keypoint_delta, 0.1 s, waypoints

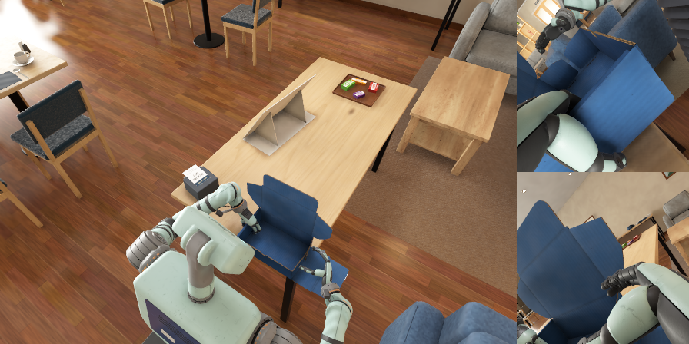R 177 1078 515, -79 7 61, 60 -9 79, 74, tips 13 -4 104, 18 83 105, 4 83 105. L -40 1172 688, 3 100 -2, -83 3 55, 32, tips 13 -16 104, 18 -61 105, 4 -61 105. Base. Camera 1195, 0 76 65, 100 1 0

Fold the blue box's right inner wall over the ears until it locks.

R515500482496498494500498502t500500500i500499500m500500500 L499489502503499495495499500t500500500i500501500m500500500 B500500500
